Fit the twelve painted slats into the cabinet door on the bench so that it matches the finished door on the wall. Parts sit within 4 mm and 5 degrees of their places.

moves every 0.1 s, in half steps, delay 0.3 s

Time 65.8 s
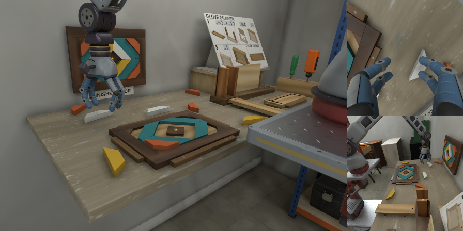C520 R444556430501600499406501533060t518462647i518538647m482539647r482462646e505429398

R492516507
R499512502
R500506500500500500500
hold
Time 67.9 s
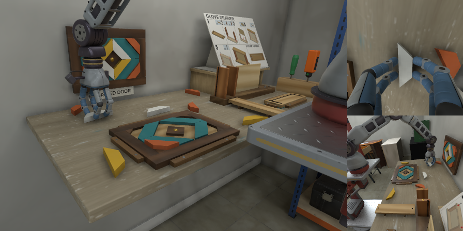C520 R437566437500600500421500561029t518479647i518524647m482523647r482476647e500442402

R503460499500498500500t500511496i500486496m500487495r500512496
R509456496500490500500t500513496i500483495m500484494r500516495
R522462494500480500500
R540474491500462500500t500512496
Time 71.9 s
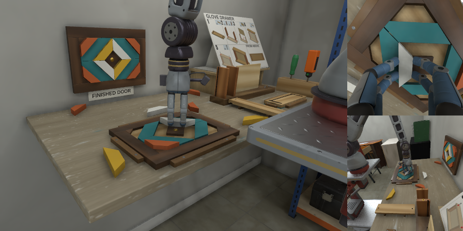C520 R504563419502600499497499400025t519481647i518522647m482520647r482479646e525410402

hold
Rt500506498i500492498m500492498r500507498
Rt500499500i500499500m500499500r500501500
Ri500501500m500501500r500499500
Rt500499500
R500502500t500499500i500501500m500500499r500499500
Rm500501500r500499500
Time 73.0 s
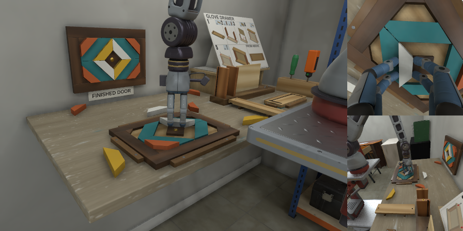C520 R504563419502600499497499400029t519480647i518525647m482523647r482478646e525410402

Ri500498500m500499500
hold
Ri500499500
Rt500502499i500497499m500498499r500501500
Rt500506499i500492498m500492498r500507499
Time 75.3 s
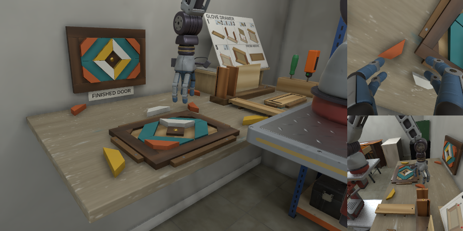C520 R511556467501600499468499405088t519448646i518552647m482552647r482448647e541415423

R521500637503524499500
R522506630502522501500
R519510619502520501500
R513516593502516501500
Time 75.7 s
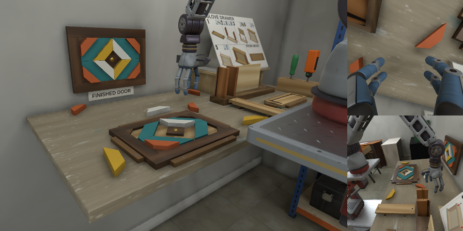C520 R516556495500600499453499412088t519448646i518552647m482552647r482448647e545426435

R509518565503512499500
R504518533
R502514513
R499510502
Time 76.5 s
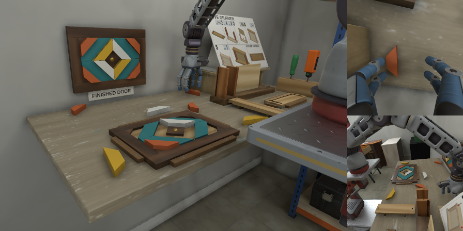C520 R520561523500600500439500421088t519448646i518552647m482552647r482448647e549448448

hold
hold
R503506502500502500500
R509512505500504500500
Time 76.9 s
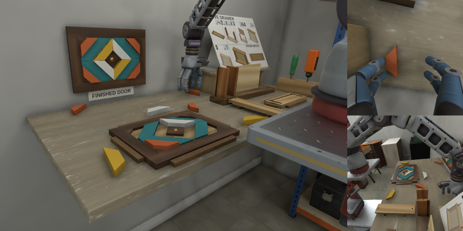C520 R520561523500600500439500421088t519448646i518552647m482552647r482448647e549448448

R510512506
R508508507500502500500
R504508505500502500500
R502514501
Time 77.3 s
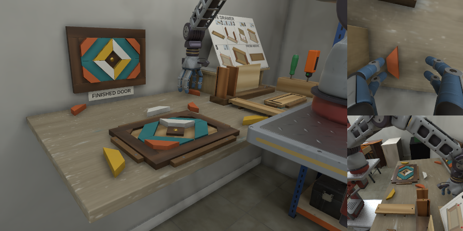C520 R521563524500600500438500422088t519448646i518552647m482552647r482448647e549449449

R501514498
R500512500
R500506500
hold
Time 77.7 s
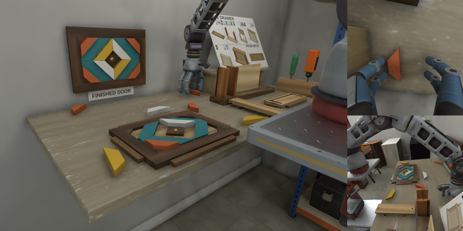C520 R522565524500600500437500422088t519448646i518552647m482552647r482448647e550451450

hold
hold
R498502499t500502500i500499500m500499500r500501500
Rt500506500i500495500m500496500r500504500
R498502496t500509500i500492500m500492500r500508500
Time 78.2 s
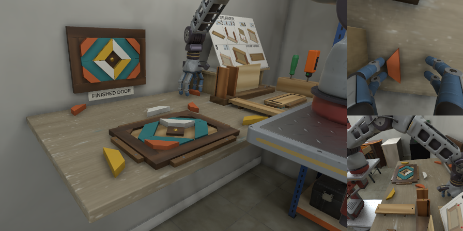C520 R522566524500600500437500422088t519448646i518552647m482552647r482448647e550451450

R498500496t500511500i500489500m500490500r500510500
R498500496i500489500m500489500r500511500
R497500498t500505500i500488500m500489500r500511500
Rt500504500i500489500m500488500r500512500
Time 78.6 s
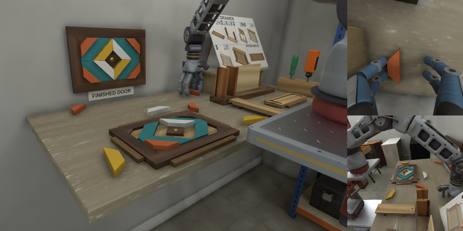C520 R521566524500600500437500422073t519457646i518545647m482546647r482455647e549451450

R498500496t500504500i500495500m500495500r500505500
Rt500505500i500496500m500495500r500505500
R498500496t500505500
R497500498t500505500
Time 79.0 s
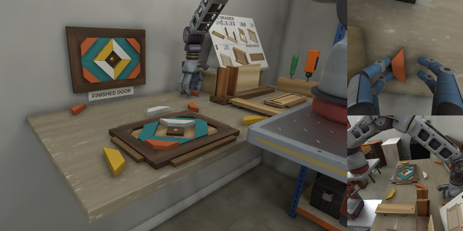C520 R521566523500600500437500422054t519463646i518533647m482533647r482467647e549451449

Ri500494499m500493499r500506499
R498500496t500501500i500499500m500499500r500501500
Rt500501500
R498500496m500502500r500498500
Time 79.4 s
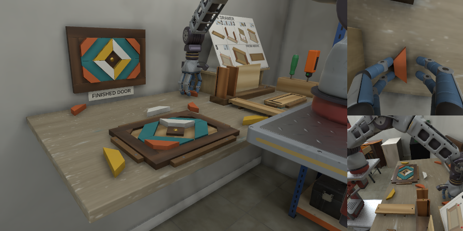C520 R520566523500600500437500422048t519468647i518532647m482532647r482469647e549451449

hold
R497500498
R498500499
hold
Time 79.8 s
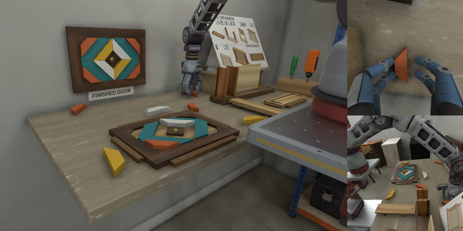C520 R520566522500600500437500422045t519469647i518530647m482530647r482469647e549450449

hold
R506498506t500502500i500498500m500498500r500502500
R513496510t500505500i500495500m500495500r500505500
R511498509
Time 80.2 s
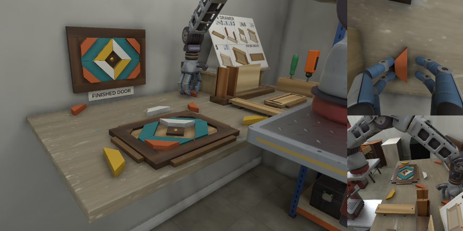C520 R520566522500600500437500422045t519469647i518530647m482530647r482469647e548450449

Rt500505500i500495500m500495500r500505500
Rt500505500i500495500m500495500r500505500
Rt500505500i500495500m500495500r500505500
Rt500505500i500495500m500495500r500505500
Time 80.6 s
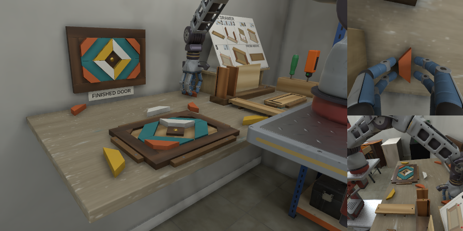C520 R522566523500600500437500422036t519474646i518526647m482526647r482474647e549451449

R502498501t500505500i500495500m500495500r500505500
R502490501t500505500i500494500m500495500r500505500
R500480500t500499500i500499500m500498500r500502500
R498468499t500504498i500493497m500494498r500506498
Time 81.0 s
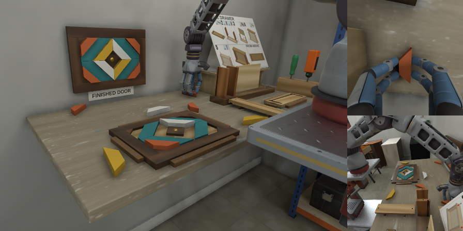C520 R522566523500600500437500422026t519479647i518521647m482521647r482479647e549451449

R499460497t500508497i500487495m500488496r500511496
R502460485500504500500t500512496i500484494m500484494r500516494
R504464465500508500500m500485494
R507476432499516502500
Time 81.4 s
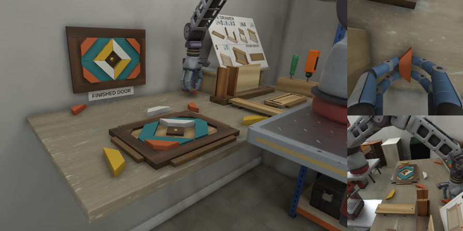C520 R522561523500600500437500422024t519480647i518520647m482519647r482480647e550448449

R509488404497522501500i500484494m500487495
R510496379498530499500t499508497i500486495m500490496r500512496
R510500367498532499500t499507497i500488496m500491497r500511496
R511500361500534500500i500489497m500492498r500510497
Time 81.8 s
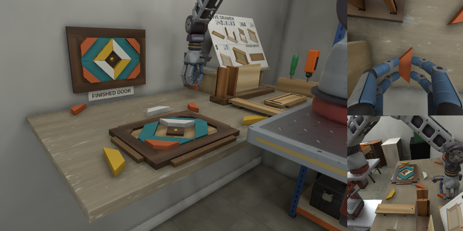C520 R523555514500600500431500428022t519481646i518520647m482518646r482481646e551438444

R514502360498534499500i500488496m500491497r500511496
R512500359498534499500t500507498i500489496m500492497r500510497
R514500360497534501500i500488496m500490497
R513500362497534501500
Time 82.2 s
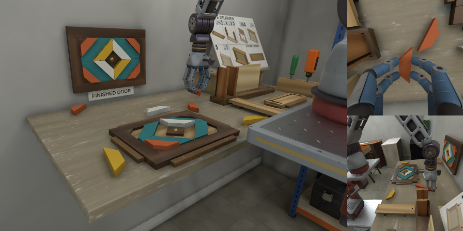C520 R525555487500600501417500445023t518481646i518520647m482518646r482481646e550421434

R513500362498532499500
R511502361498532499500i500489496m500492497
R512500359498534499500
R513502362497534501500
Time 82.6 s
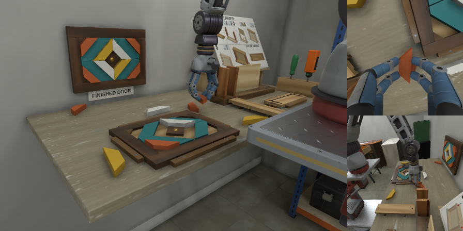C520 R527555456500600500405500468023t519481646i518520647m482518646r482481646e548407420

R512502366497532501500
R510506383498528499500
R508508403498524499500
R505512438498516499500t500508497i500487496m500490497r500512496
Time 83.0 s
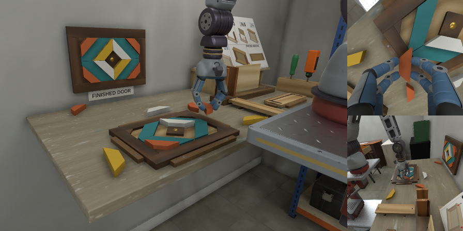C520 R530555428500600499400500491023t519481646i518520646m482518646r482481646e545401409

R505512468500508500500t500507497i500489496m500492497r500510496
R500512488500502500500
R499508497
R499506502
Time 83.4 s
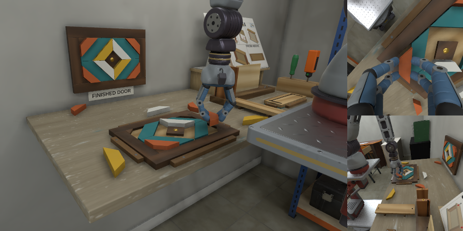C520 R531557414500600499400500503023t519481646i518520646m482518646r482481646e541400404

R500504500
hold
hold
hold
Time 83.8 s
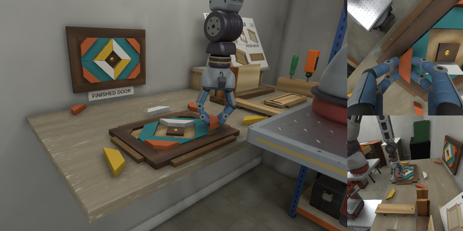C520 R531559414500600499400500503023t519481646i518520646m482518646r482481646e539402405

R499506502
R499512502498496499500
R499516502
R500512500
R498506499
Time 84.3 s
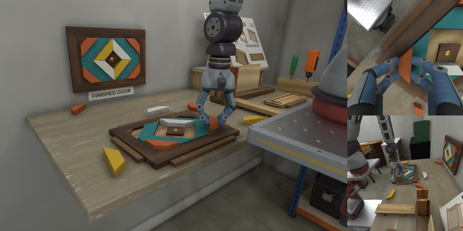C520 R531560414501600499400501502023t519481646i518520646m482518646r482481646e538403406

R498502499
R497504501
R500508500
R500508500
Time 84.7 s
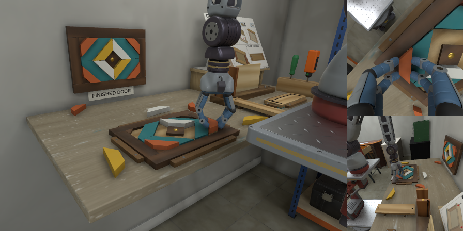C520 R531562414501600499400501501023t519481646i518520646m482518646r482481646e537405407

R503504499
hold
R502500501500500500500
R500500500
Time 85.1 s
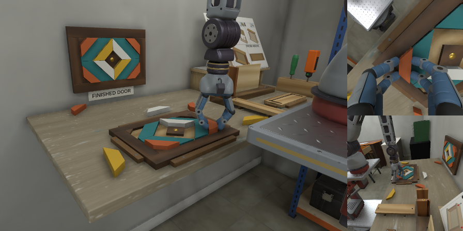C520 R531563414501600499400501501023t519481646i518520646m482518646r482481646e536406408

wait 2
Rt500503499i500494499m500496499r500505499
Rt500501500i500499500m500499500r500501500
Rt500499500i500501500m500501500r500499500
hold
Rt500499500i500501500m500501500r500499500
Rt500499500i500501500m500501500
Rt500498500i500502500m500502500r500498500
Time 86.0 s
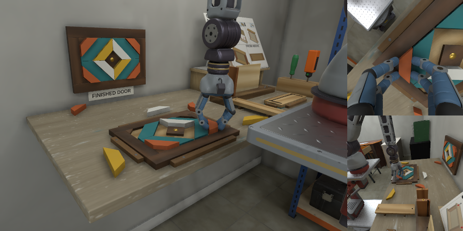C520 R531563414501600499400501501025t519480646i518521647m482519646r482479646e536406408

Ri500502500
Ri500502500
hold
hold
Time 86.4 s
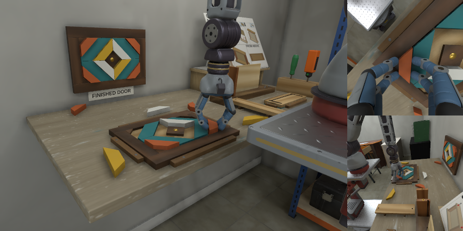C520 R531563414501600499400501501028t519479646i518522647m482520646r482478646e536406408

hold
R500494500t500497500i500503500m500504500r500498500
R500488500t500493500i500507500m500508500r500494500
R500478500t500490500i500510500m500512500r500490500
R500474504t500488500i500511500m500513500r500488500
R496474519
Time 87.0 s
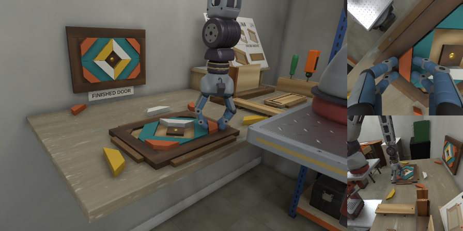C520 R531562414501600499400501501033t519476646i518525647m482523646r482476646e536405408

R491478539500496500500
R486486568500492500500
R482492596502490501500
R478498614502488501500
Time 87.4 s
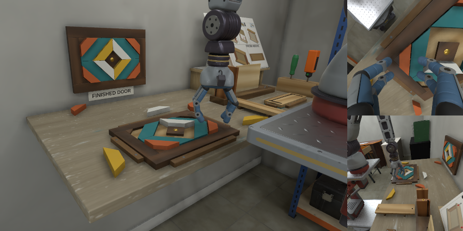C520 R530557417501600499400501500057t519463646i518536647m482536646r482464646e541401405

R475500619500486500500
R473502623500486500500
R476502622502486501500
R478504619502486501500
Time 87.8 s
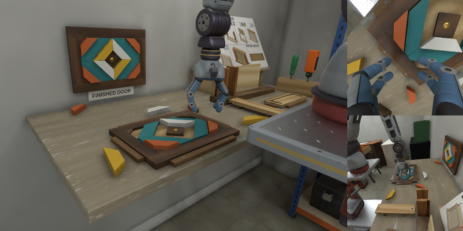C520 R527556435500600499400500494058t519463646i518537647m482537646r482464646e544403410

R479508608502488501500
R483514582502490501500
R489518556
R493518528
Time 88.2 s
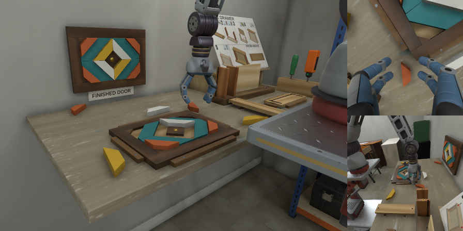C520 R522557459500600499401500484058t519463646i518537647m482537646r482464646e545409420

R497518512
R499512502
hold
hold
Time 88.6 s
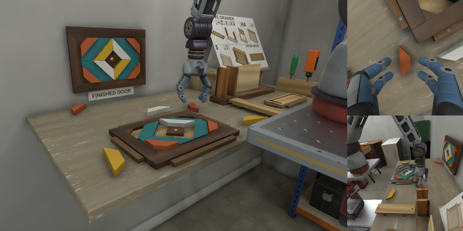C520 R520560470500600499402500481058t519463646i518537647m482537646r482464646e545416427

R500500500500498500500
hold
hold
hold
R501506498t499503500i500497500m500497500r500503500
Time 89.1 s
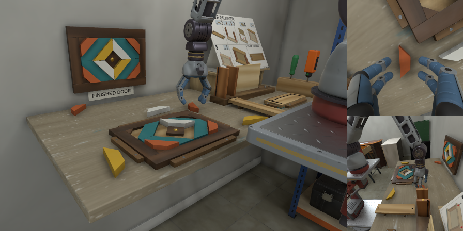C520 R519561470500600500402500480058t519463646i518537647m482537646r482464646e544417427

R499514497t499505500i500495500m500495500r500505500
R499520497
R499520497t500505500i500495500m500495500r500505500
R501516498t500504500i500495500m500495500r500505500
